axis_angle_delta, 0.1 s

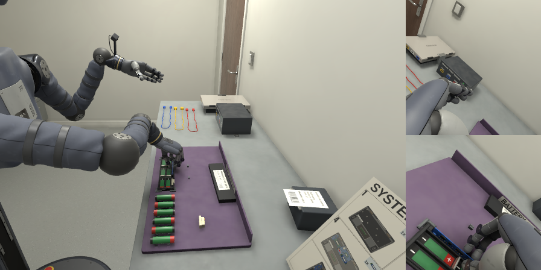R 539 90 33, 3 -1 -100, 100 -1 3, 6, tips 15 35 126, 24 58 125, 6 54 124, -10 42 58, -22 41 52. L 482 340 327, 60 -69 -41, -73 -68 8, 96, tips 15 12 123, 21 -106 124, 4 -106 125, -13 -107 122, -28 -104 102. Camera 459 -713 566, 22 87 -44, 97 -22 4

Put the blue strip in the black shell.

right position: 0.0 0.0 -0.1; rotation: 0.90 0.23 0.36 0.1; gripper: 2.2; thumb: 0.0 -0.7 -0.1; index: 0.0 0.5 0.0; middle: 0.0 1.1 0.1; ring: 0.0 -0.3 0.4; little: 0.1 -0.2 0.3
left position: 0.0 0.0 0.0
